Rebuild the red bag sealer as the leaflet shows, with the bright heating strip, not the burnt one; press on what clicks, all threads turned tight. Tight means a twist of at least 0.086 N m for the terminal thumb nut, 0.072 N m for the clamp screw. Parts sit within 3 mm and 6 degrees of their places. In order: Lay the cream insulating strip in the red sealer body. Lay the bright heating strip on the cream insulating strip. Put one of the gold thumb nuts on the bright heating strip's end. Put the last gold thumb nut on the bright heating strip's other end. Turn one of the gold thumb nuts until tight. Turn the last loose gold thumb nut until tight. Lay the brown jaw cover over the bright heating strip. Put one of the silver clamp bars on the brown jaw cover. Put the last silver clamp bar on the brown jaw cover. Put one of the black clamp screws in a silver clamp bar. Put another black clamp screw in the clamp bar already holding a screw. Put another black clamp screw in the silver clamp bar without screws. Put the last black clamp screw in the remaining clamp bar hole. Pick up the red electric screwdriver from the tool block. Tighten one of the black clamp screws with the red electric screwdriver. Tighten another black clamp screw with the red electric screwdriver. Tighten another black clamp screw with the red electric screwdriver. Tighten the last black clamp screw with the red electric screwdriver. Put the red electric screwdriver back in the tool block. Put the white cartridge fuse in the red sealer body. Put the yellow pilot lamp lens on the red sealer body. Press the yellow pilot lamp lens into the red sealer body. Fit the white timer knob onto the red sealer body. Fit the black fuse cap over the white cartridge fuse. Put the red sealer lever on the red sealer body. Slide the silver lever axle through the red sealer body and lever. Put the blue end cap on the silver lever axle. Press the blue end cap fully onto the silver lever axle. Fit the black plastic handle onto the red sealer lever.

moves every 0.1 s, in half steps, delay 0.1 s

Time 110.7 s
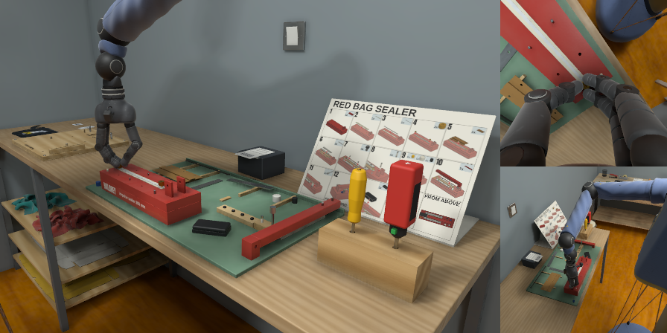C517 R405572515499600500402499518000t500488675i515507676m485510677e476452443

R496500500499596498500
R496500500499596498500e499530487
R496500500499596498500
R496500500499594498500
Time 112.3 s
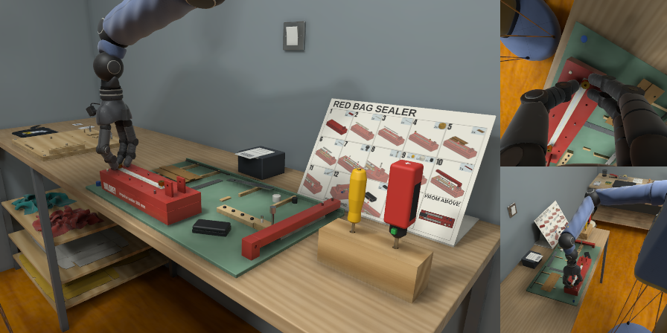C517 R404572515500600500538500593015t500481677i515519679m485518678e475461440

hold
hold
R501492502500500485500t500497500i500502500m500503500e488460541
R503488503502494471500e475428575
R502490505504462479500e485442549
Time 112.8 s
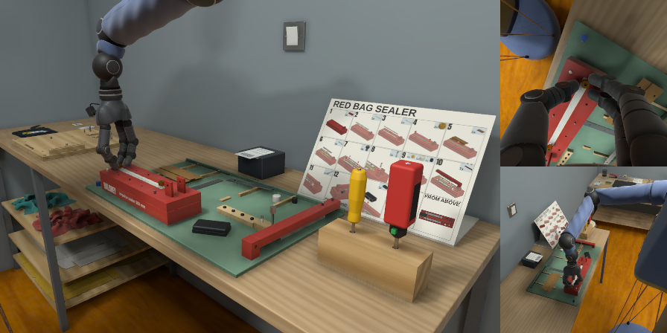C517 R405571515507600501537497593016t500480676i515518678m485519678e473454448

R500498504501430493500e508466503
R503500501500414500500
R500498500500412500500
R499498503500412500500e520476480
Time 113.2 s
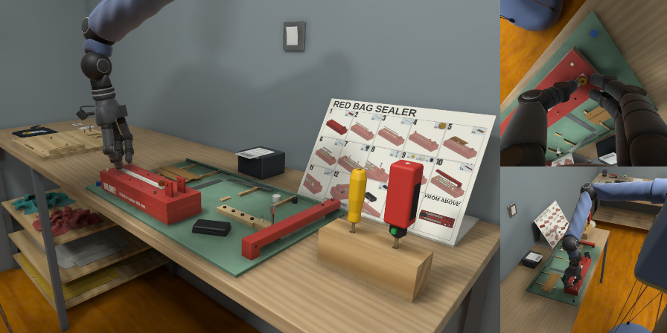C517 R405571516511599508477494597020t500478676i515520678m485520678e475448447

R497498503501416502500
R494498505501420502500
R495498502501422502500e519498469
R497498503501418502500
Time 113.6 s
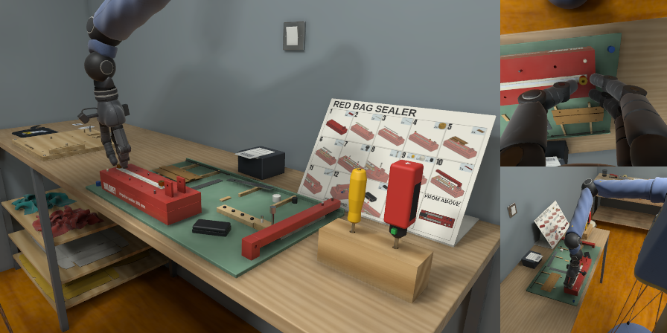C517 R405571517505599513430494571020t500478676i515520678m485520678e478444443

R496498502501414502500
R495498502500412500500
R493498503500410500500e504470500
R492498501501408502500e502460505
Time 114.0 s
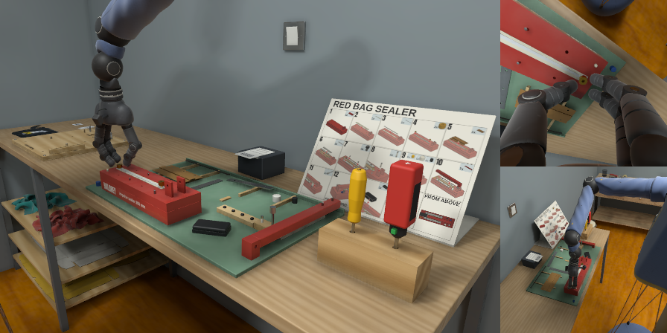C517 R404571517496599513401494515020t500478676i515520678m485520678e480439442

R494496501501406502500
R495498498501406502500
R496496500501404502500e487460525
R495498498500400500500
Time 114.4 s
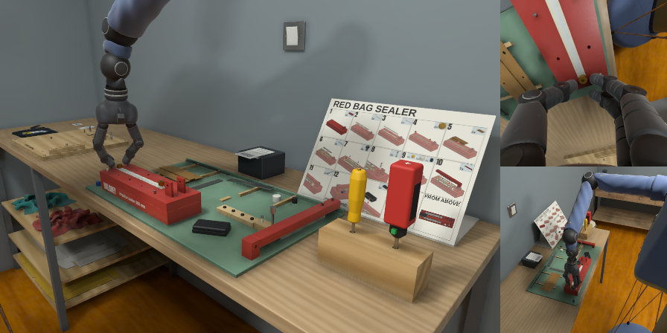C517 R403571517488599507416494446020t500478676i515520678m485520678e478430446

R495496498500406500500
R496498500498442501500
hold
R497498499500498500500
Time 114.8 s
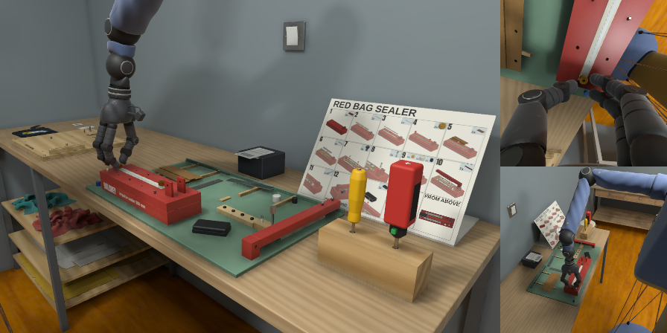C517 R403571517486599499456493411020t500478676i515520678m485520678e475424451

R497498499
hold
hold
hold
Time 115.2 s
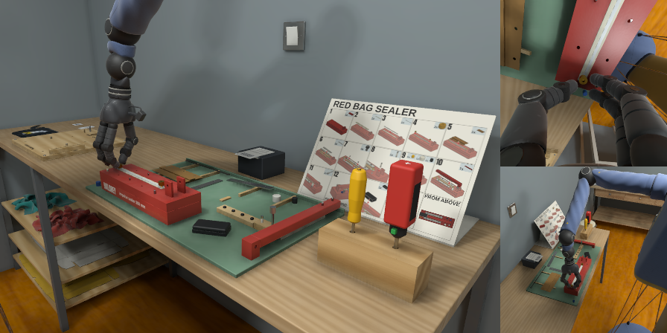C517 R403571516486599500456494411020t500478676i515520678m485520678e475424451

hold
hold
R498504501
R497510499t500504500i500495500m500496500
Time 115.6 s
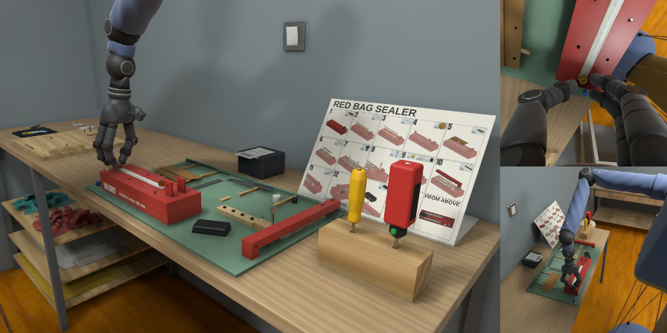C517 R403571516486599500456494411020t500478676i515520678m485520678e475425451

R497508499t500505500i500494500m500495500
R498502501
Rt500504500i500494499m500495500
Rt500504500i500499499m500495500
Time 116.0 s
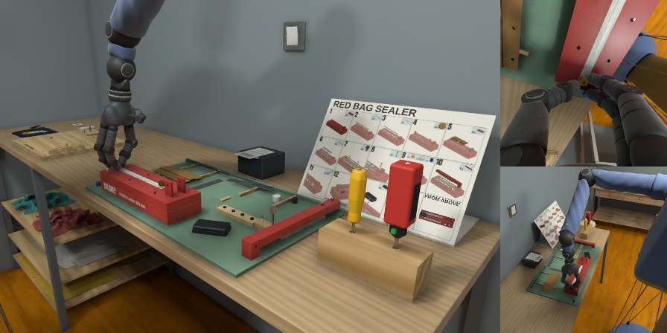C517 R403573516486599500456494411010t500483676i515515679m485516678e475425451

Rt500499500m500495500
Rt500499500m500495500
Ri500499500m500495500
Rt500501500m500500499
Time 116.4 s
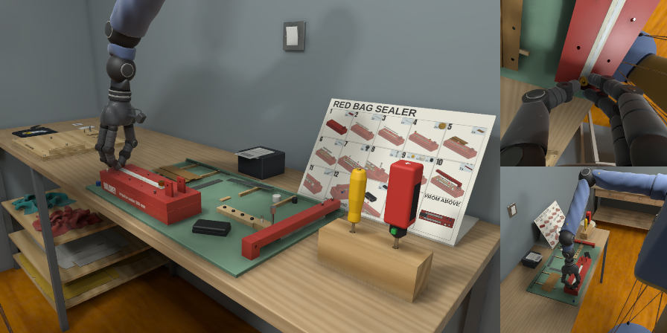C517 R403573516486599500456494411007t500483676i515516678m485510678e475425451

Rt500508497i500494498m500496498
Rt500515494i500488495m500491495
Rt500519491i500484493m500487494
R497498499500502500500
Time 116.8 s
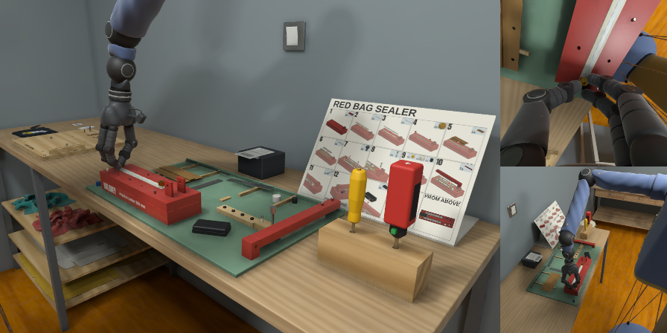C517 R403573517486599500455494411000t500486675i515514678m485502674e475426451

R497498499500516500500i500484493e504508494
R497498499500532500500t500516493
R497498499500538500500
R497498499500540500500
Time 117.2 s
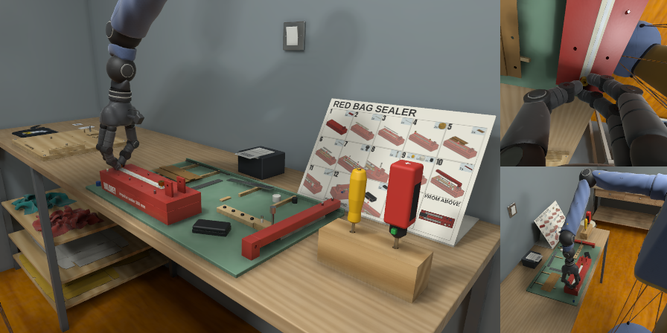C517 R403573517486599503439494421000t500487675i515514678m485500673e477428449

R497498499499540498500
R497498499499540498500e506518489
R497498499500540500500
R497498499500540500500
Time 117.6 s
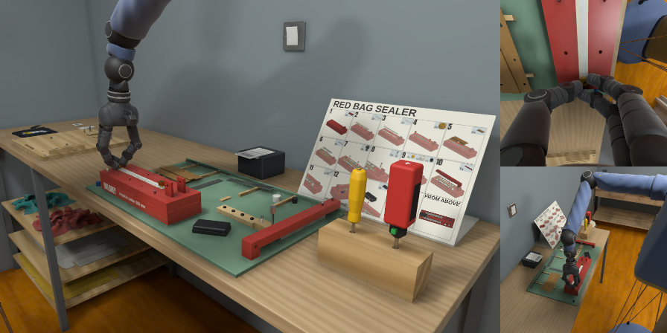C517 R403573517488599507417494445000t500487675i515514678m485500673e479432445

R497498499500540500500
R496498500500540500500
R496498500500540500500e504518489
R497498497498536501500
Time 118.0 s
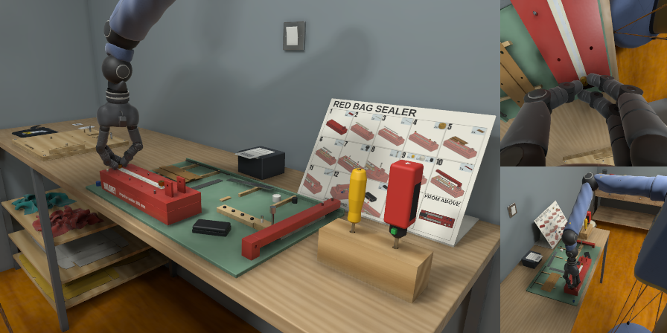C517 R404573517490599510405494468000t500487675i515514678m485500673e480436442

R495498498498524501500
hold
hold
Rt500512495i500488495m500497499
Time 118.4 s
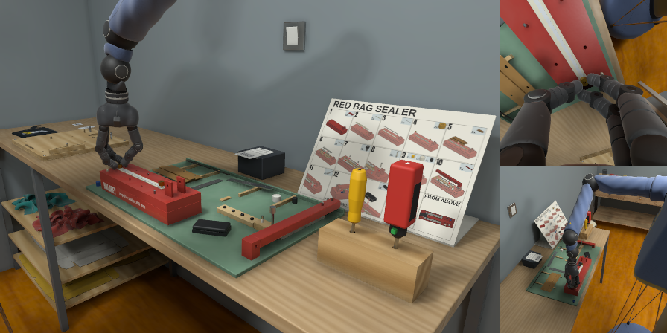C517 R404573517491599510403493478000t500486676i515514678m485500673e480437442

Rt500504499i500496499m500499500
Rt500499500i500501500m500501500
Rt500498500i500502500m500502500
Rt500497499i500504500m500504500
Rt500497499i500505500m500505500
Rt500494500i500505500m500514503
Rt500494501i500503500m500515504
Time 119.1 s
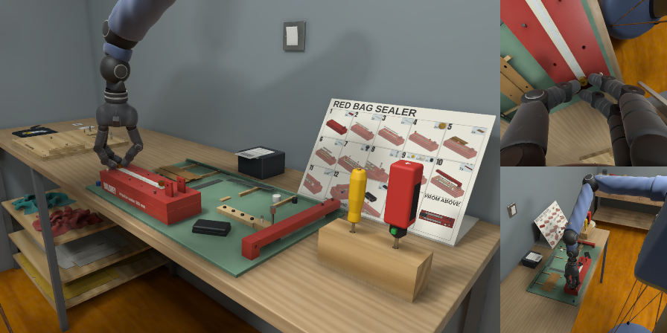C517 R404573517491599510403493478007t500482675i515518678m485504673e480437442

Rt500494501m500513504
Rt500495501m500508502
Rt500495501
R498494501m500503501
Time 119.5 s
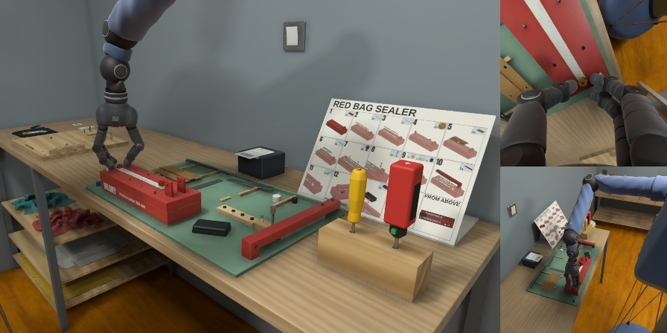C517 R403573517491599510403493478020t500477676i515520678m485518677e480437442

R498490501500494500500t500497501
R496490500502460499500t500502500e496474511
R495494498502422499500t500504500
R494494501500404500500
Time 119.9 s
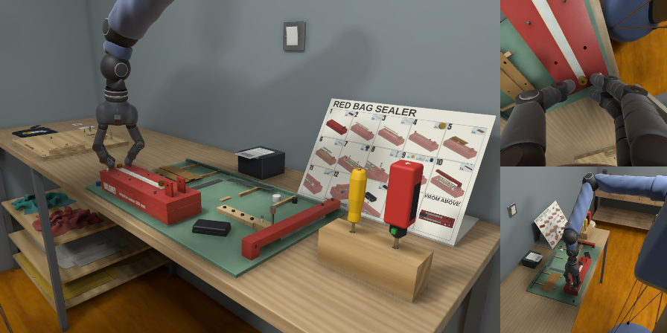C517 R403571517489599509409494458023t500475677i515520678m485520678e479432444

R493498499498402501500e477456541
R496496500500430500500t500501500
R497498499500470500500
R499498498
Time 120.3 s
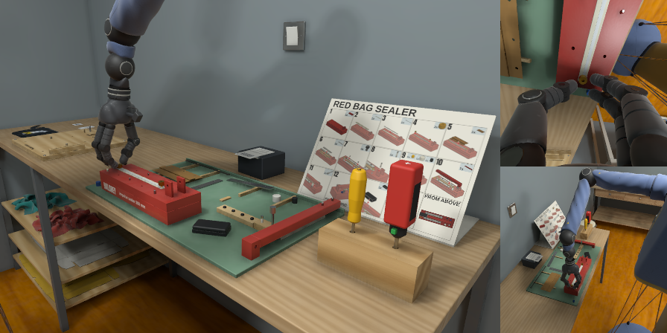C517 R403571517486599501447494415020t500478677i515520678m485520678e476425450

hold
hold
hold
hold
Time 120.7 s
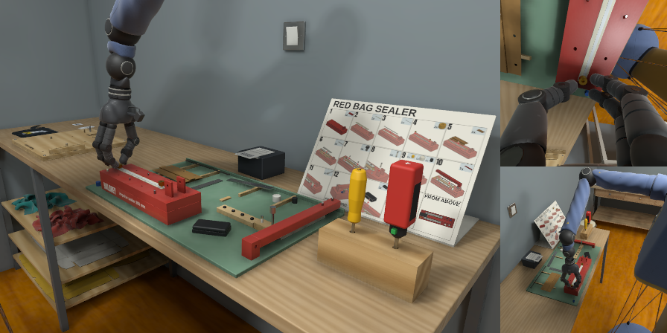C517 R403571516486599501448493415020t500478677i515520678m485520678e476425450

hold
hold
R496504500
R496510502t500504500i500497500m500496500
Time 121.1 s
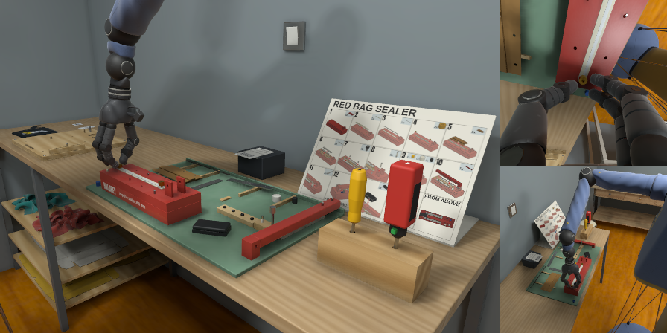C517 R403572516486599501448493415020t500478677i515520678m485520678e476426450

R496508502t500505500i500496500m500495500
Rt500505500i500496500m500495500
Rt500505500i500496500m500495500
R497500499t500505500i500496500m500495500
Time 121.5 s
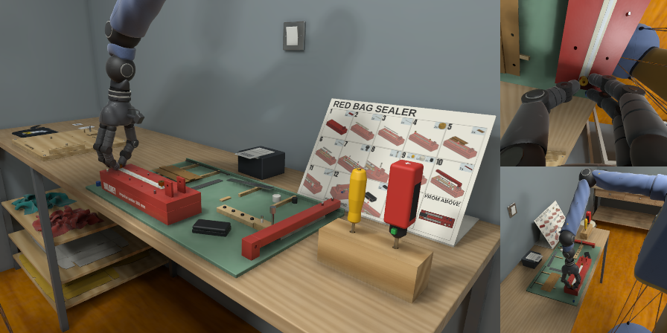C517 R403573517486599501448494415010t500483677i515516678m485515678e475426451

Rt500501500i500496500m500495500
Rt500499500i500501500m500495500
Ri500501500m500495500
Rt500508497i500494498m500495498
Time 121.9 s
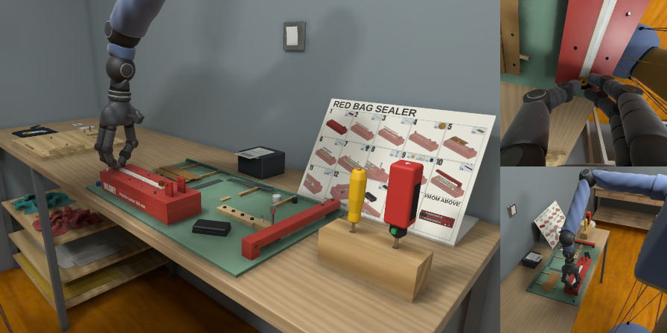C517 R402573517486599501448494415007t500483677i515516678m485509678e476426451

Rt500516494i500488496m500491495
R497500499500502500500t500522490i500483493m500488493
R497498499500516500500t500520491
R497498499500532500500
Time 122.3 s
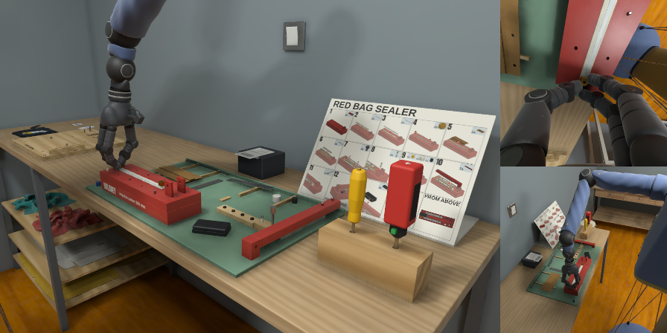C517 R403573517486599502444494417000t500487676i515515678m485500673e476427450

R497498499500540500500i500483493
R497498499500540500500
R497500499500540500500e507518486
R497500499497540499500
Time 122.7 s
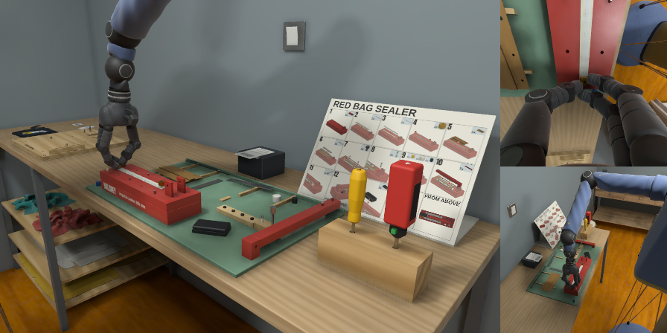C517 R403573517487599506423494437000t500487676i515515678m485500673e478431446

R497500499497540499500
R498500496500540500500
R498498496500540500500
R498500496500540500500
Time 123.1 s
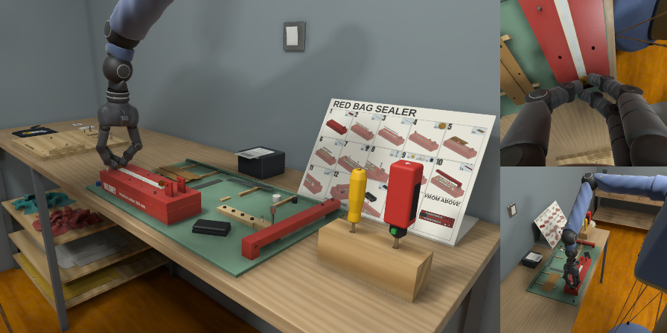C517 R404573518489599509408493462000t500487676i515515678m485500673e480435443

R497500497500540500500
R497498497500538500500
R497500497500524500500e502508495
R496500495
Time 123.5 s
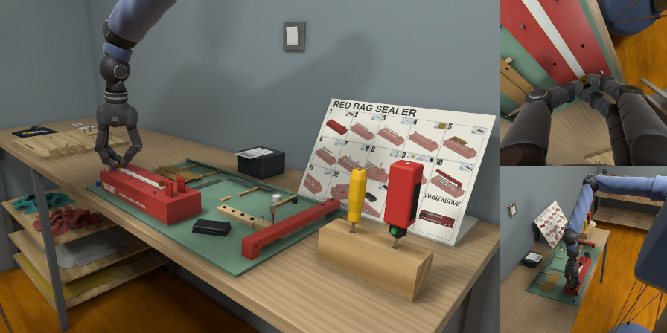C517 R404573518492599512401493486000t500488676i515515678m485500673e480438441

R496500495497502499500
hold
hold
R495500494500502500500t500513494i500487495m500497499
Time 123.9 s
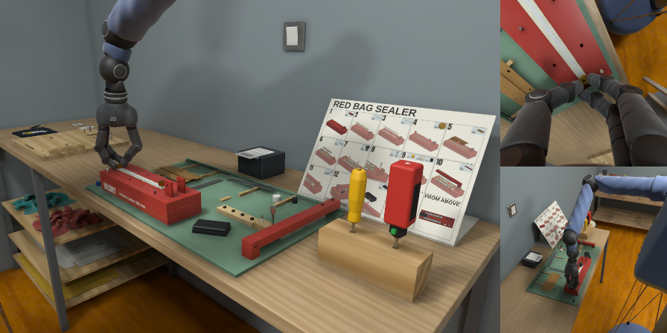C517 R404573518492599511401494486000t500488676i515515678m485500673e480438442

Rt500504498i500495498m500499499
Rt500499500i500501500m500501500
Rt500498500i500502500m500502500
Rt500498499i500504500m500504500
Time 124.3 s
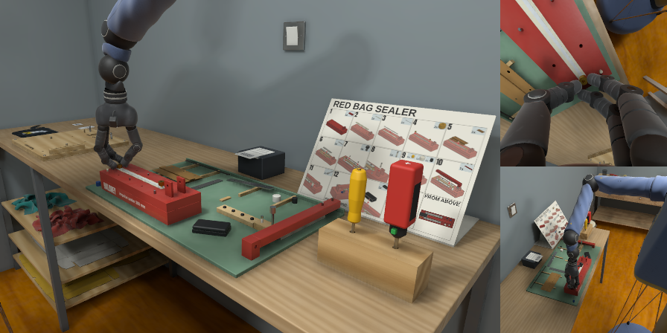C517 R404573518492599512401494487001t500484676i515516678m485500673e480438442

R498500496t500497499i500505500m500505500
R498500496t500494500m500514503
Rt500494500m500515504
Rt500494501m500513504
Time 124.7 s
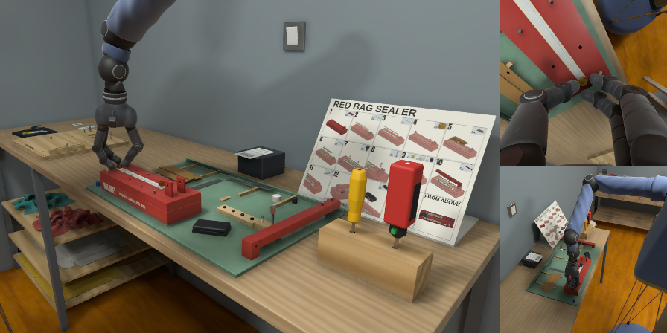C517 R404573517492599511401493487014t500479676i515520678m485512675e480438441

Rt500495501m500508502
R498498501m500504501
R498494501
R498486501t500498501m500501501
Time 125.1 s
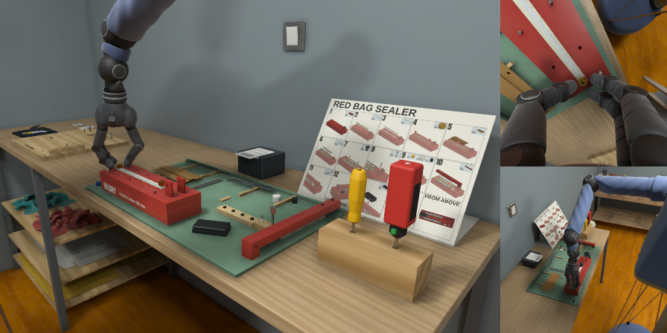C517 R404572517492599511401494487022t500475676i515520678m485519677e480438441

R498472501t500501501m500501501
R498462501t500503500
R497472499
R496488502
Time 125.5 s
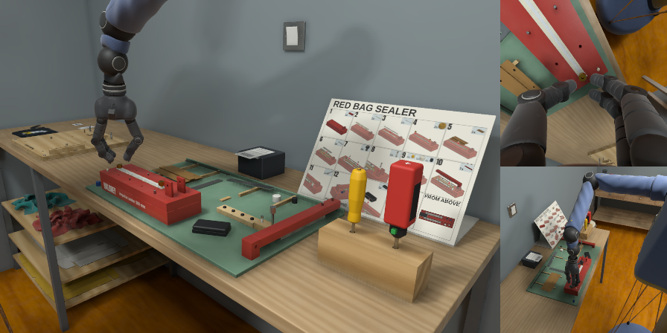C517 R404566517492599512401494487021t500477677i515520678m485520678e481434441

hold
hold
R512496483502462495500t500503500i500497500m500497500
R528494465502424490500t500505498i500496499m500496499e511458486
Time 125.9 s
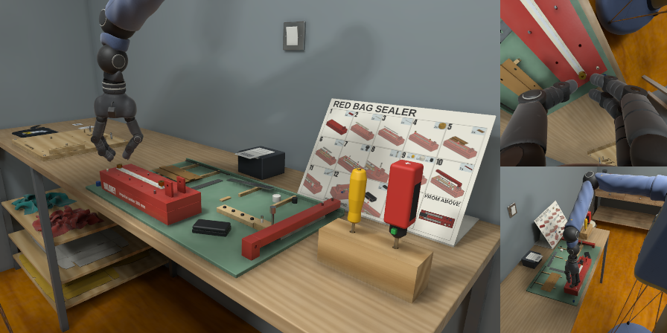C517 R405566516492599511403495476019t500478677i515520678m485520678e482432440

R534494458504412489500t500503500i500497500m500497500e512446483
R532494459504410489500t500506498i500496498m500495498e512446483
R535494460502410490500t500500501i500500501m500500501e509450487
R535494460502408490500e509452487
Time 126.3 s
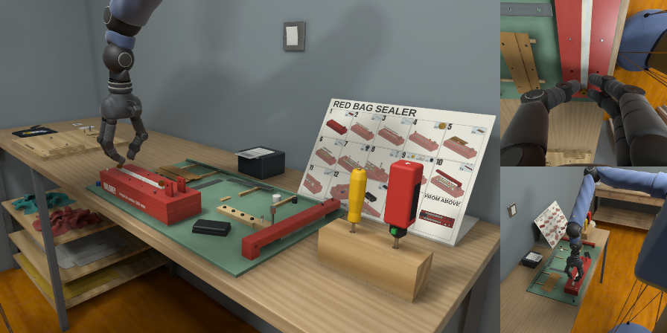C517 R413565507494599509439503421010t500483675i515516677m485516677e484420437

R534494458502408490500m500502501e508452483
R535492460500410491500e505452487
R532496459500410491500t500499500e506456484
R535492460501408493500e502456486
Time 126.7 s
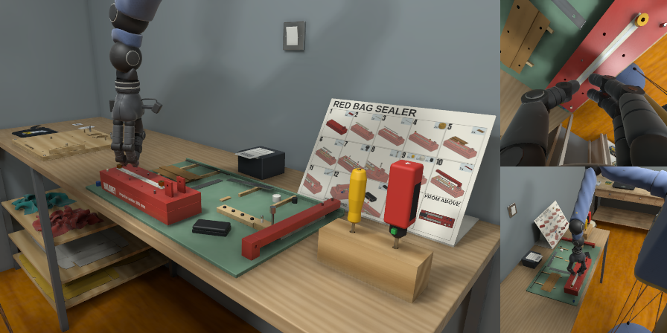C517 R421565498496600507504507400013t500481677i515518679m485517678e485410435

R534494458499408494500e502454486
R532494459499410494500e500458489
R533494461499410494500e500458489
R535494460499408494500e498458490
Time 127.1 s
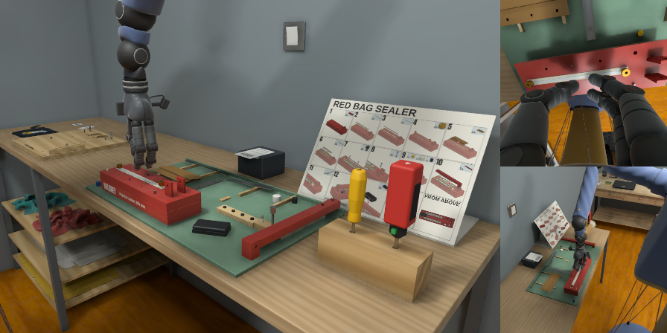C517 R429564489497600504567505426014t500481677i515518679m485517678e485400432

R535494460498408496500e498458490
R532496459498410496500e498462490
R534498458498408496500e495466494
R531502462498412496500e496476495
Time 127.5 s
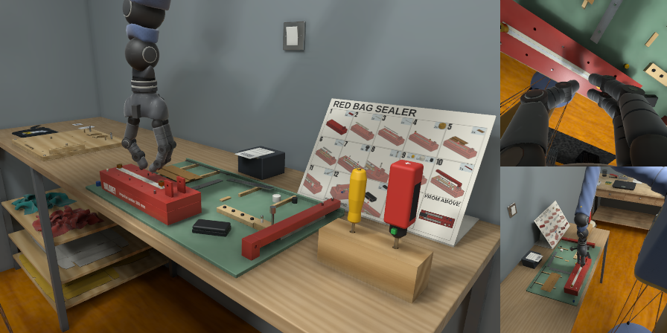C517 R437564480499600502599501486014t500481677i515518679m485518678e484391431

R523514472497432497500e514516478
R512524483497456499500e529552463
R505520491499478498500e523544472
hold
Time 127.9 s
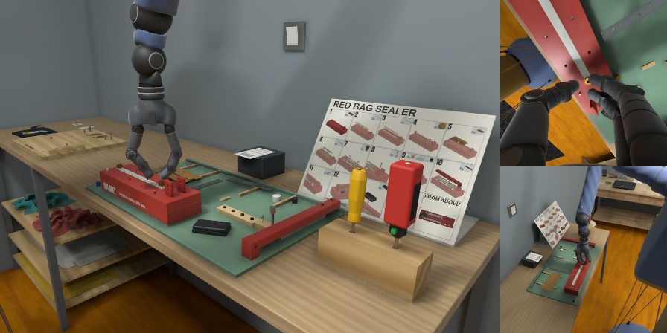C517 R441568475500600500597500523014t500481677i515518679m485518678e487396426

R496498502
hold
hold
hold
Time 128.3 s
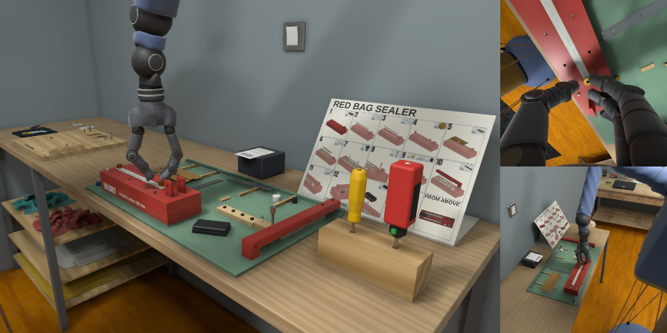C517 R441568476500600500597500523014t500481677i515518679m485518678e487396426

hold
hold
hold
hold
R502504504e507518490
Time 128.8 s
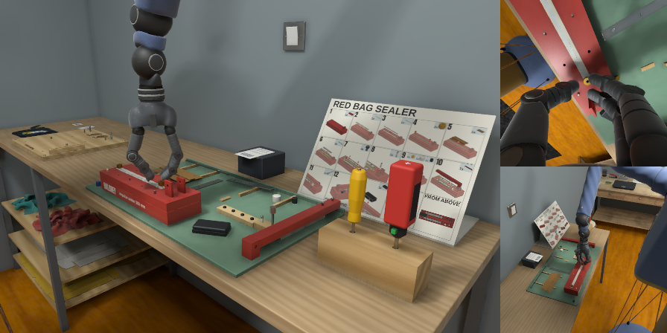C517 R441568475500600500597500523014t500481677i515518679m485518678e487396426

R505512506e512532483
R503518503e516540477
R501516502500500500500t500504500i500495500m500495500e513538481
R498510501t500505500i500494500m500494500e507526490
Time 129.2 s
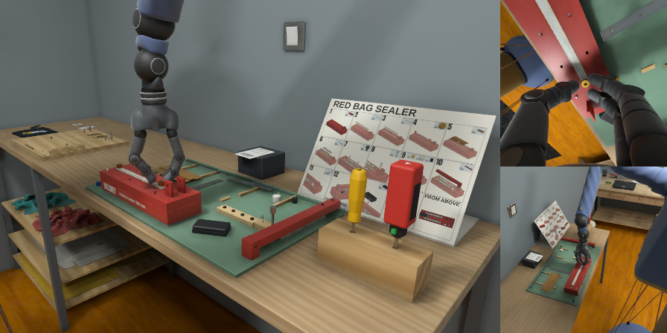C517 R442571476500600500597500523014t500481677i515518679m485517678e490403423

Rt500505500i500494500
Rt500501500i500494499m500494499
Rt500499500i500497500m500494500
Rt500502499i500497499m500499499
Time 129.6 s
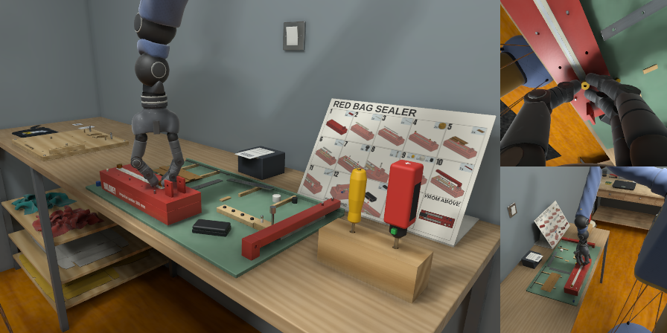C517 R442572476500600500597500523004t500484677i515512679m485511678e490404423

R497498499500506500500t500505498m500499499
R496498502500540500500m500500499
R497498503500578500500i500497499m500499500
R499498503500596500500t500504499m500498499
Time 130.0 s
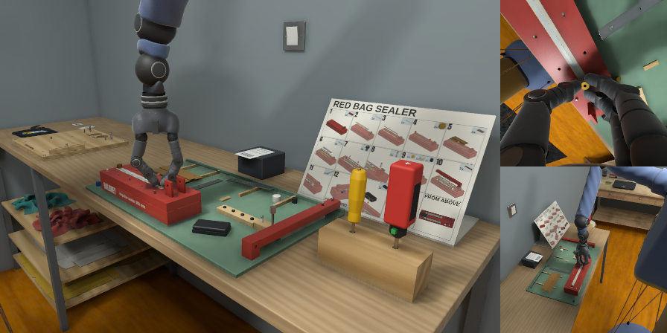C517 R442572476500600500600500502003t500485676i515511679m485511678e491407419

R499498503499598498500m500497499e514534472
R500498504497600499500i500497499
R500498504499600498500t500505498e508532479
R501500502499600498500
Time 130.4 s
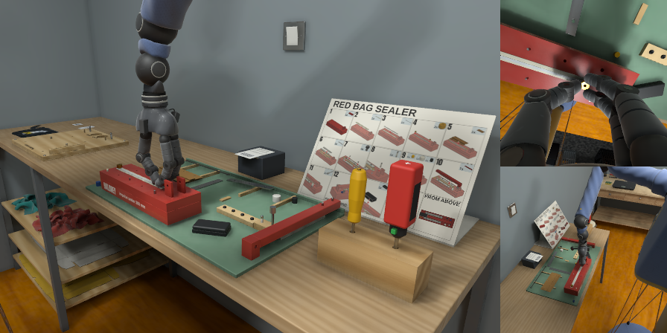C517 R443572477500600500575500434002t500485677i515510678m485510678e494415414

R501498502499598498500
R503498501499598498500e510534474
R503500501499598498500
R503500501499598498500e508530474
